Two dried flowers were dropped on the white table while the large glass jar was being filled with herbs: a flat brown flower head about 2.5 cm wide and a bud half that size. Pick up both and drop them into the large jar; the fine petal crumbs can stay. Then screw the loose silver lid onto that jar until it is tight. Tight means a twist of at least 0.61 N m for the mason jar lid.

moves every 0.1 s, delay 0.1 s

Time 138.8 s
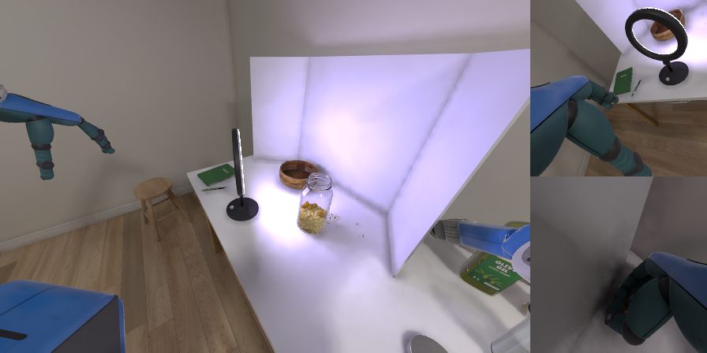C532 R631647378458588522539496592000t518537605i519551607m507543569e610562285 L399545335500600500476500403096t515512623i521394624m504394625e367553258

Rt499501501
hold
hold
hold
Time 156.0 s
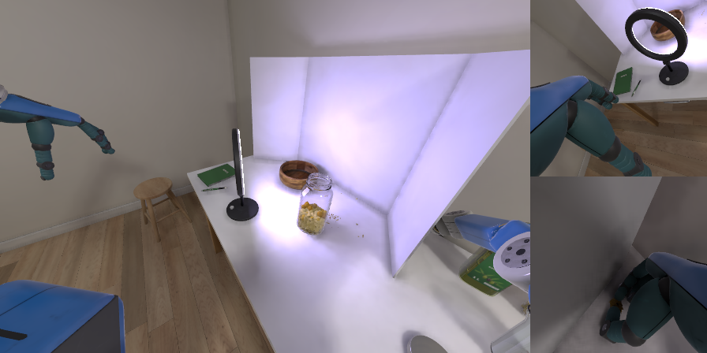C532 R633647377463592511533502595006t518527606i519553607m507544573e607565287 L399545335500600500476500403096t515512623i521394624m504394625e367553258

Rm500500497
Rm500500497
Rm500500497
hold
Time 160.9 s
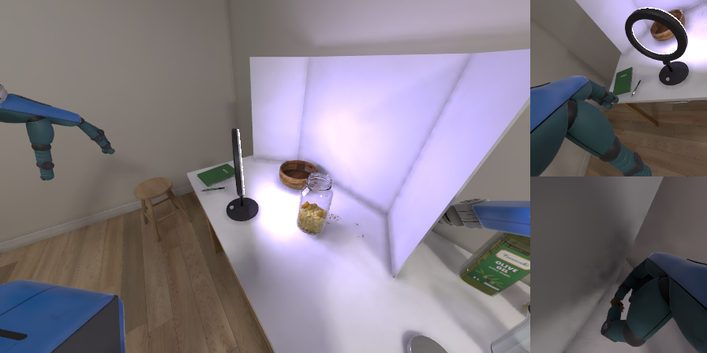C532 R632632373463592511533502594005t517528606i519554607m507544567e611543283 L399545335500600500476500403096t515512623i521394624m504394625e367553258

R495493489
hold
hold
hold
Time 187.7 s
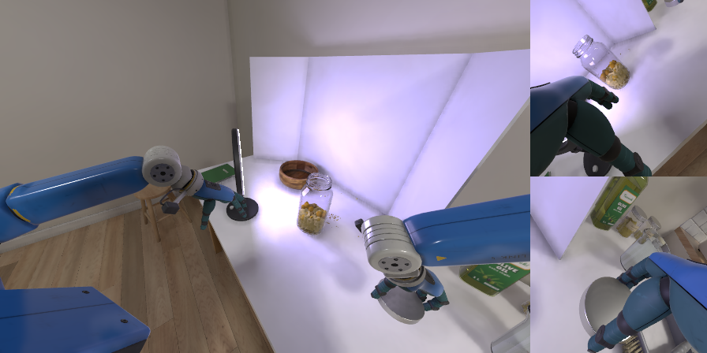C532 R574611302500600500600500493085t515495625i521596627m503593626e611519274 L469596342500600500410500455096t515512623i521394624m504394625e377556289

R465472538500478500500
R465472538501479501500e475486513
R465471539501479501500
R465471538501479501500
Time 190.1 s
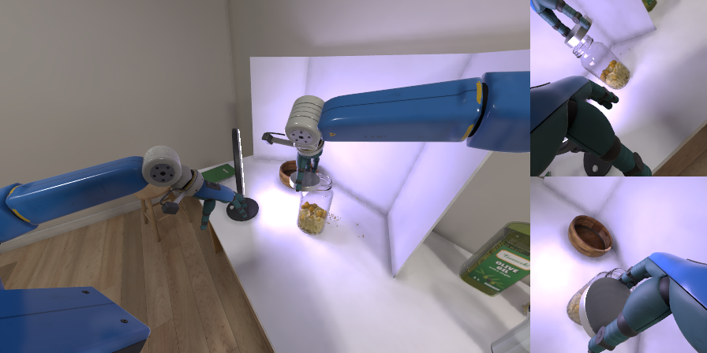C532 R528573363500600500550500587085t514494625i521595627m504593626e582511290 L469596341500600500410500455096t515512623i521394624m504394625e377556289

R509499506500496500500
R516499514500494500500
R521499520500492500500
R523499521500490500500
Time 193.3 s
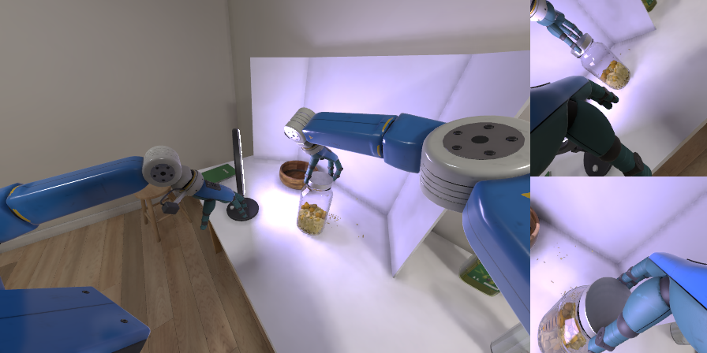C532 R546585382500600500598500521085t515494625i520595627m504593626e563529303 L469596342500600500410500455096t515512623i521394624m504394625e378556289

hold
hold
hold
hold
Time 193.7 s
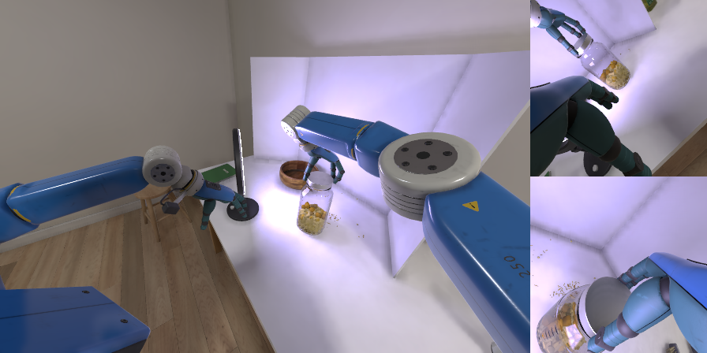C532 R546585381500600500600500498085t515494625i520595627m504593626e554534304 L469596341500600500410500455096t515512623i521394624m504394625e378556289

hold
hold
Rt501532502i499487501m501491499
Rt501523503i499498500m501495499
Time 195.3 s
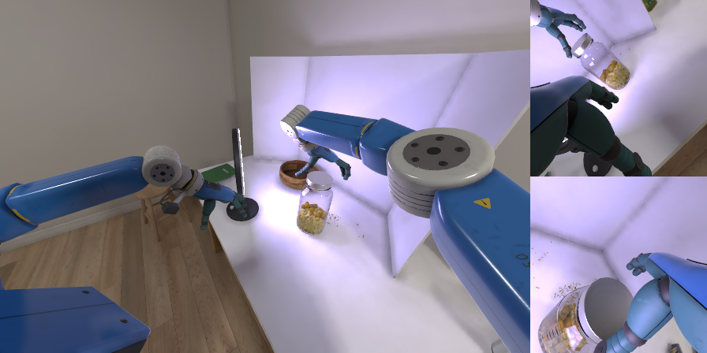C533 R546584381500600504600500498096t515468611i521625612m504626613e557531303 L469596341500600500410500455096t515512623i521394624m504394625e377555288

R498479477518501499500t500500499i500498501m500499500e534466483
R498489467519501499500t500505503i500495503m500497502e537468480
R498497459520500499500t500509505i500492504m500495502e536473479
R497501457520500500500t500507505i500494503m500497502e531479480
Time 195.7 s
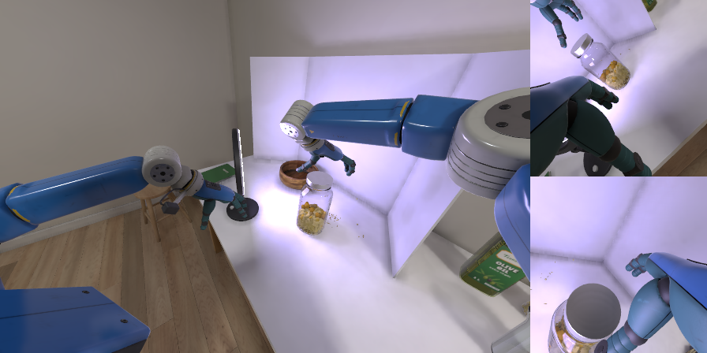C532 R545577374502596527600499497096t515469611i521622613m504624613e570518297 L469596341500600500410500455096t515512623i521394624m504394625e377556289

R497504457520500500500t500496498i501504497m500502499
R497507459520501499500t500494497 L501498499500499500500
R498515464520501499500t500494497i500506497 L507497502500496500500
R498523471520501499500 L517494507500492500500
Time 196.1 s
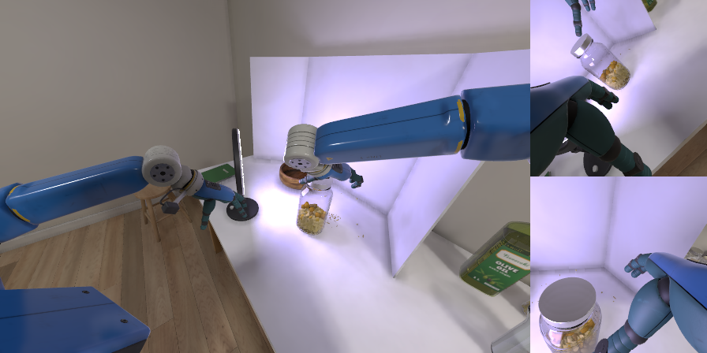C532 R544577360502585553600499497096t515472613i521621613m504623614e581511290 L469595341500600500411500455096t515512623i521394624m504394625e377556289

R500531483520501499500i500501500 L527491512500487500500
R501536494520501499500 L533489516500483500500
R502539502520500499500 L538488518500481500500
R502539505520500499500 L541487518500480500500
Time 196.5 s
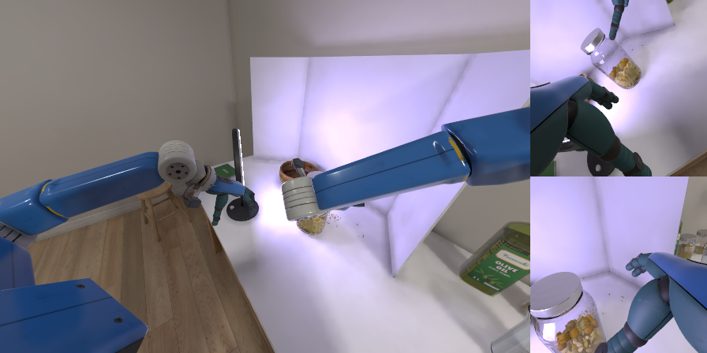C532 R544588353504567574600499495096t515469612i521624612m504624613e581515293 L478593346500600500419500442096t515512623i521394624m504394625e384560299

R502538506520501499500 L543486518501479500500
R502537506521501499500e475538520 L543485518501479500500
R501536508521500499500e470532517 L543485519501478500500
R501533511520500499500e469536515 L542485519500478500500
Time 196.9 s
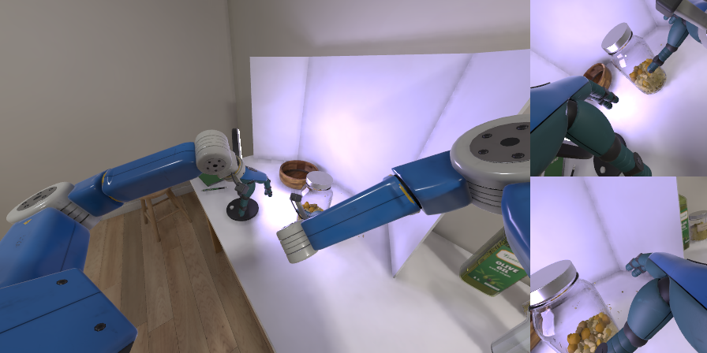C532 R544603356505545589600499495096t515469612i521624612m504624613e573529300 L493588354500600500438500422096t515512623i521394624m504394625e400563315

R502525516518500499500e477535511 L542486519500478500500
R503516518516501499500 L543486519501479500500
R503507518512500500500 L543486519501479500500
R502502515509500500500 L543485519501479500500
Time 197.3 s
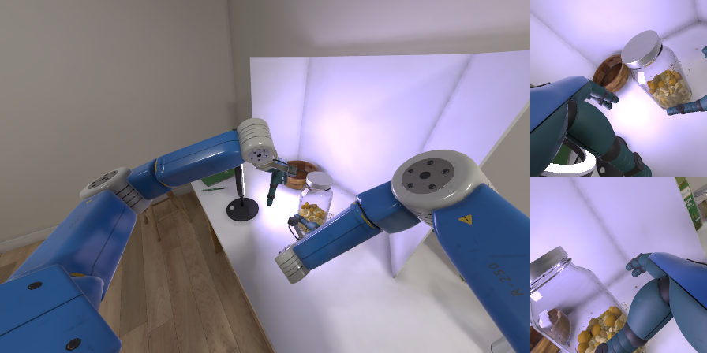C532 R545613362506521598600499494096t515469612i521624612m504624613e564542305 L509584362500600499463499407096t515512623i521394624m504394625e422561327

R502499509506500500500 L542485518501479500500
L542486518501479500500
L542486518501479500500
L542486519501479500500
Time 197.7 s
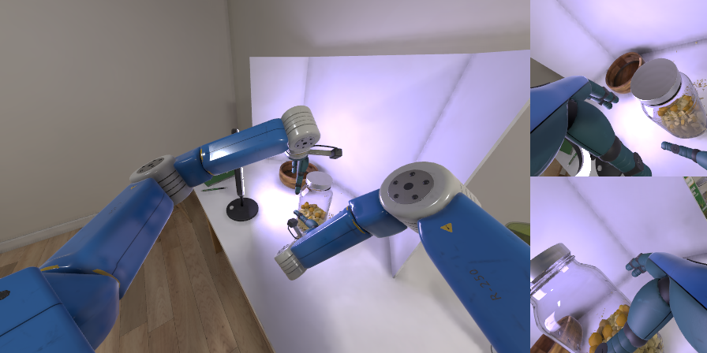C532 R545613367506512599600500494096t515469612i521624612m504624613e562546305 L525579370500600499491499400096t515512623i521394624m504394625e444556332

L538487516501481500500
L532489514501484500500
L525491511501487500500
L520493509501490499500
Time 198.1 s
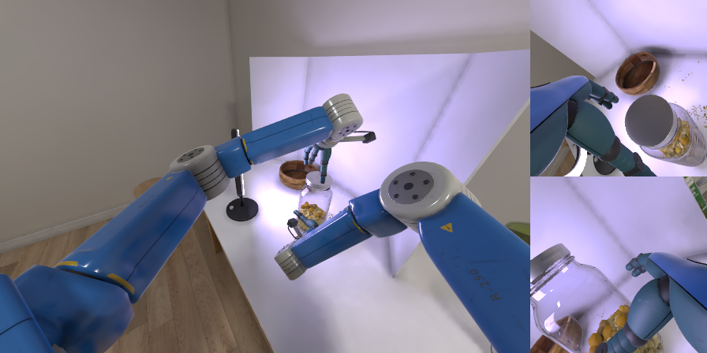C532 R545613367506512599600500494096t515469612i521624612m504624613e561546305 L540574377500600499517499401096t515512623i521394624m504394625e466549331

L512495505501494499500
hold
L500498500500499500500
hold
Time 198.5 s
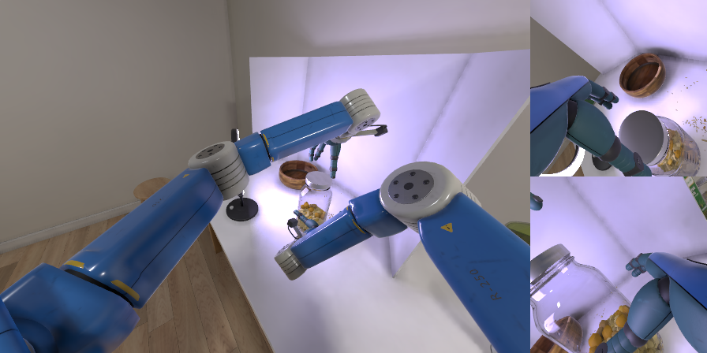C532 R545613367506512599600500494096t515469612i521624612m504624613e561546305 L545573380500600500526500404096t515512623i521394624m504394625e475547328

hold
hold
hold
hold
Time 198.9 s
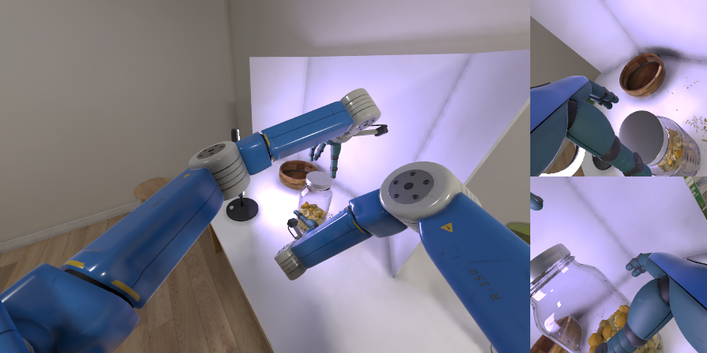C532 R545613367506512599600500494096t515469612i521624612m504624613e562546305 L545572380500600500527500404096t515512623i521394624m504394625e476546328

hold
hold
hold
hold
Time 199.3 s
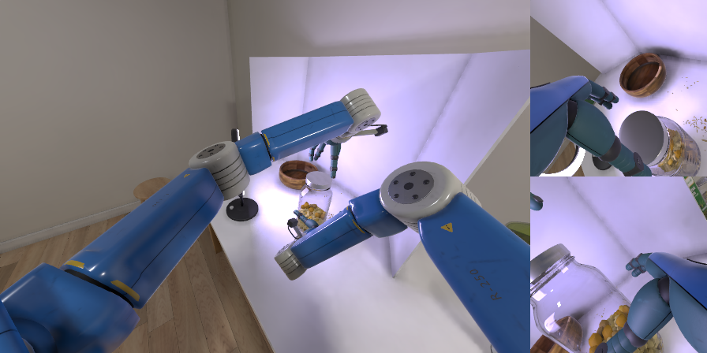C532 R545613367506512599600500494096t515469612i521624612m504624613e562546305 L545572380500600500527500404096t515512623i521394624m504394625e476546328

hold
hold
hold
hold
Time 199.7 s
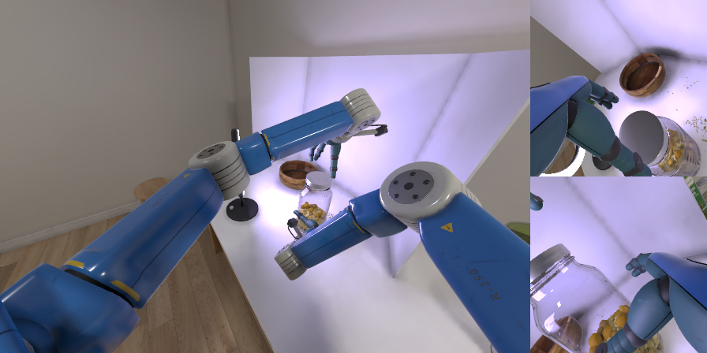C532 R545613367506512599600500494096t515469612i521624612m504624613e562546305 L545572380500600500527500404096t515512623i521394624m504394625e476546328

hold
hold
hold
hold
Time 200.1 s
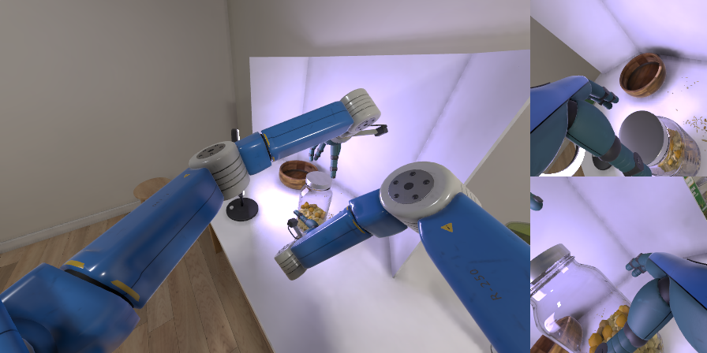C532 R545613367506512599600500494096t515469612i521624612m504624613e562546305 L545572380500600500527500404096t515512623i521394624m504394625e476546328

hold
hold
hold
hold
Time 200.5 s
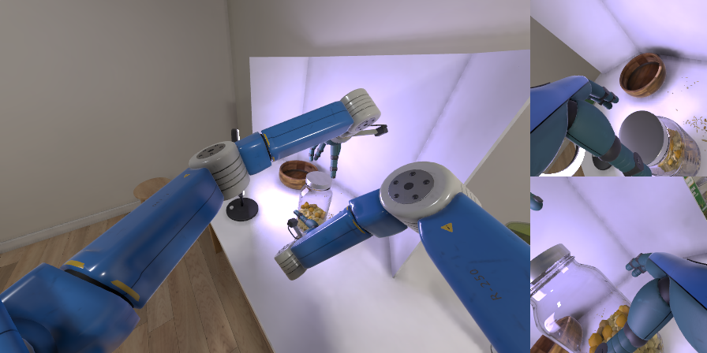C532 R545613367506512599600500494096t515469612i521624612m504624613e562546305 L545572380500600500527500404096t515512623i521394624m504394625e476546328

hold
hold
hold
hold
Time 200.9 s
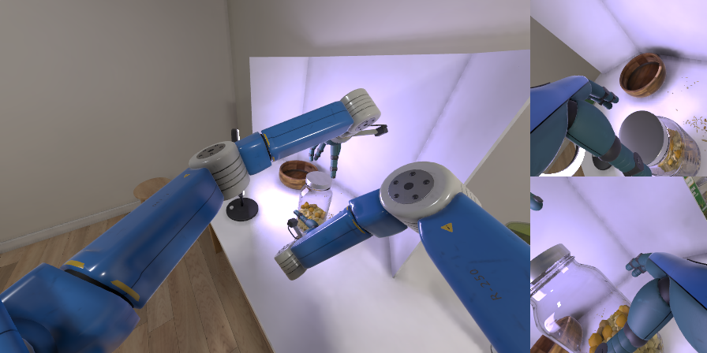C532 R545613367506512599600500494096t515469612i521624612m504624613e562546305 L545572380500600500527500404096t515512623i521394624m504394625e476546328

hold
hold
hold
hold
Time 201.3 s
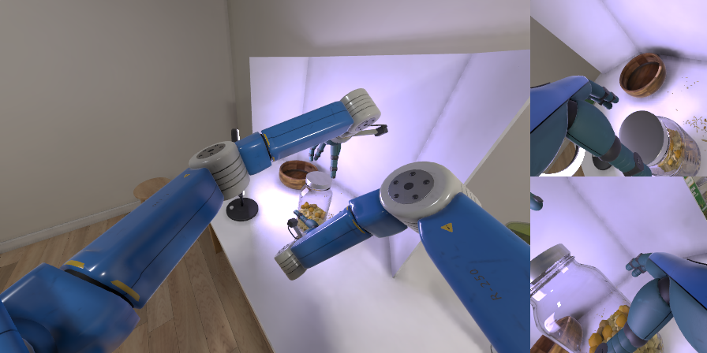C532 R545613367506512599600500494096t515469612i521624612m504624613e562546305 L545572380500600500527500404096t515512623i521394624m504394625e476546328

hold
hold
hold
hold
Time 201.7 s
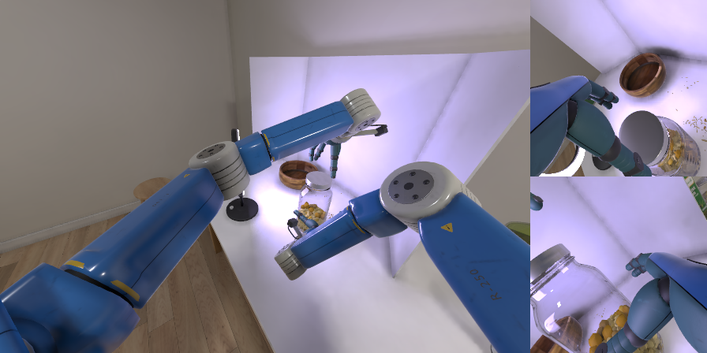C532 R545613367506512599600500494096t515469612i521624612m504624613e562546305 L545572380500600500527500404096t515512623i521394624m504394625e476546328

hold
hold
hold
R500498508t500505503i500495504m500496504 L500510499
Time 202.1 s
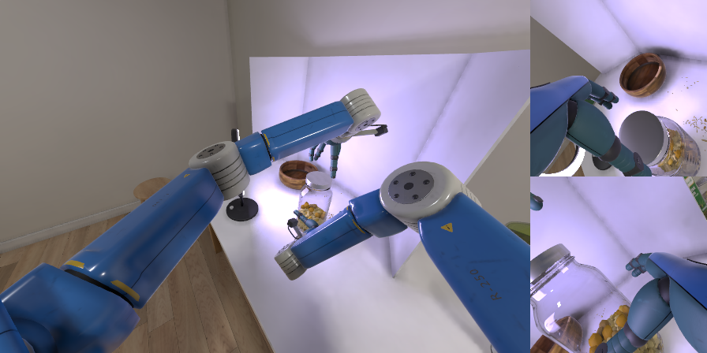C532 R545613367506512599600500494096t515469612i521624612m504624613e562546305 L545572380500600500527500404096t515512623i521394624m504394625e476546328

R501498518 L500521500
R501499526i500495504m500496504 L499528500
R501499527i500496503m500496503 L499526500
R501498523t500501501 L499521499
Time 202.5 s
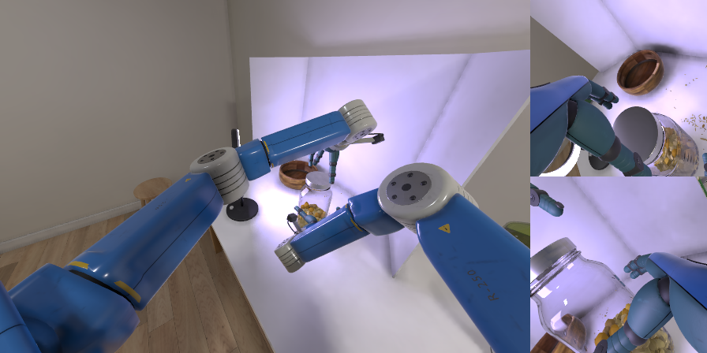C532 R545613373506512599600500494096t515473615i521619616m504620617e561547306 L545579381500600500527500404096t515512623i521394624m504394625e475550328

R501498515t500502501 L500514498
R500499507t500501500i500499500 L500506498
Rt500503501i500495502m500497501
Rt502502501i500501500m501500500
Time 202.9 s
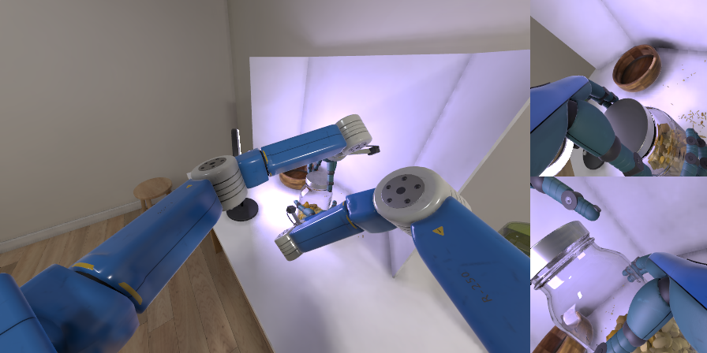C532 R545613380506512599600500494096t515475616i521616618m504617619e560548306 L545586380500600500527500404096t515512623i521394624m504394625e474555328

Rt500499500i500497502m500495503 Lt500496501i500505501m500505500
Ri500496502
Ri500494503m500495503 Li500507501m500505500
Ri500496503m500495503 Lt500493500i500501500m500505500
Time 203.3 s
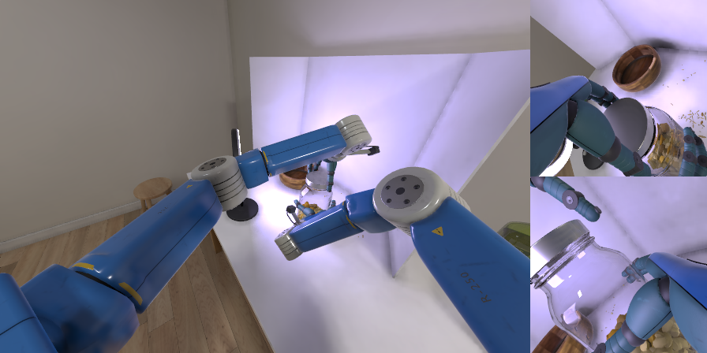C532 R545613380506512599600500494096t516475616i521613620m504613621e560548306 L545586380500600500527500404096t515509624i521397625m504397625e474555328

Rm500495503 Lt500494500m500505500
Ri500501500m500495503 Lt500495500m500501500
R500498499m500495501 Lt500495500
Rt500505502i500494503m500498500 Lt500494500
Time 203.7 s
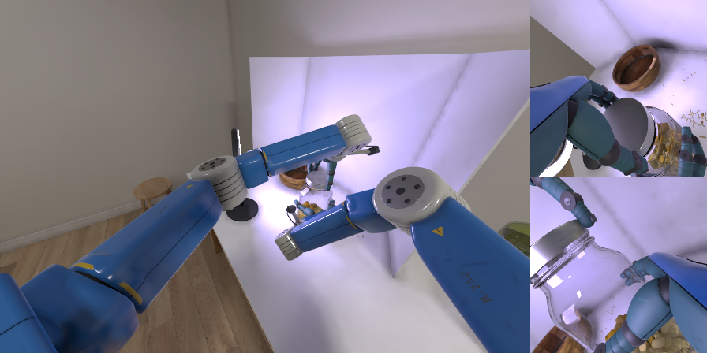C532 R545613380506512599600500494096t516474616i521611622m504608625e560548306 L545586380500600500527500404088t515502624i521398625m504400625e474555328

Rt500515505i500486504m500495500 Lt500497500
Rt500524508i499480506m500491501 Lt500490501i500510502m500505500
Rt501525507i499479505m500489501 Lt500479500i499518503m500510500
Rt501522505i499479505m500488501 Lt501469499i499524503m500513501
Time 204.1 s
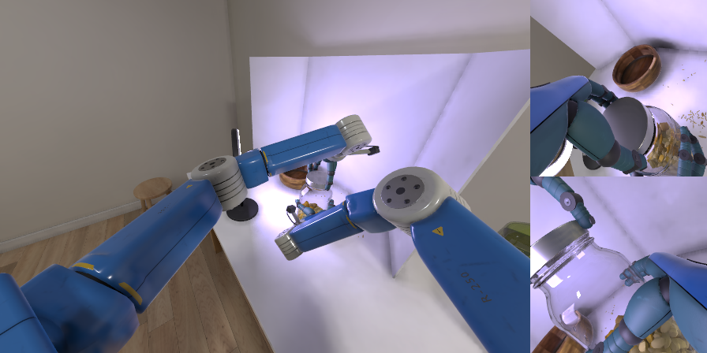C533 R545613380506512599600500494096t515481619i521609623m504607625e560548305 L545586380500600500527500404086t516499624i521398625m504399625e474555328

Rt501522505
Rt500521505i499478505m500487501 Lt501468498i499523502m500513501
Lm500513500
hold
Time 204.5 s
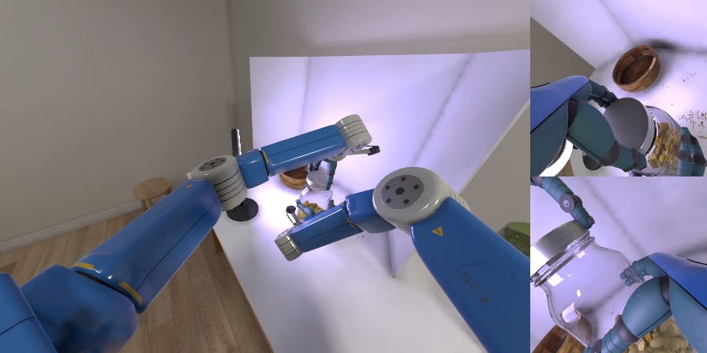C533 R545613380505512599600500495096t516482620i521609623m504608624e560548305 L545586380500600500527500404083t516499625i521400625m504400625e474554328

L499499498500500500500
hold
hold
Rt500520504 L499499498500515500500t501464497i499524502m500514500e486501505
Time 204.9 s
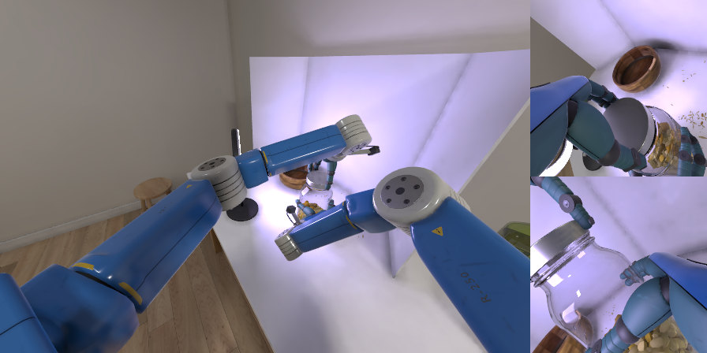C533 R545613380505512599600500495096t515481620i521609623m504608624e560548306 L545586380500600500526500404083t516499625i521401625m504401625e474555328

L499499498500530500500t501462496i499526502m500515500
L498499498500539500500t501461495i499526501
L498499498500540500500
L499499497500541500500i500527501
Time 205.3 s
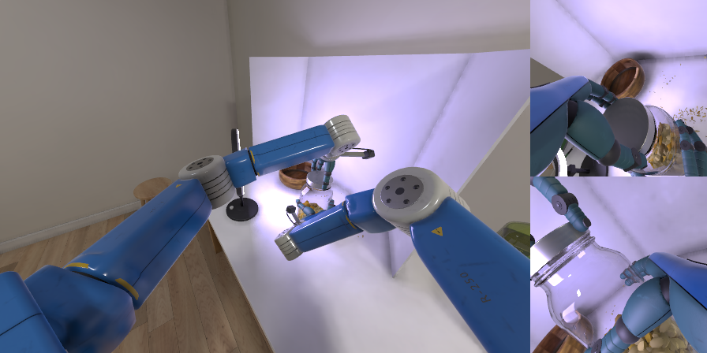C533 R545613380506512599600500494096t516482620i521609622m504608624e559548306 L545586380500600500495500400083t516499625i521401625m504401625e466556331

Rt499518504i500476506m500485502 L499498497500542500500e473505504
L499498497500541499500
L499498498499541499500
L499498498499541499500
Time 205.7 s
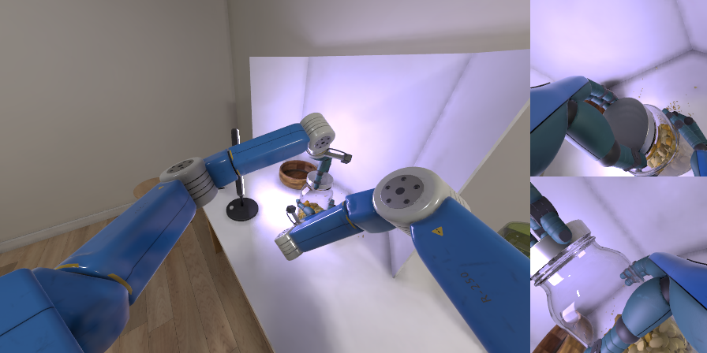C533 R545613380506512599600500494096t516482620i521610622m504608625e560548305 L545586380500600501445500417083t516498625i521401625m504401625e455558332

L500498498500540500500
Rt499517504 L500498497501541500500
L500498497501541500500
L500498498500542499500
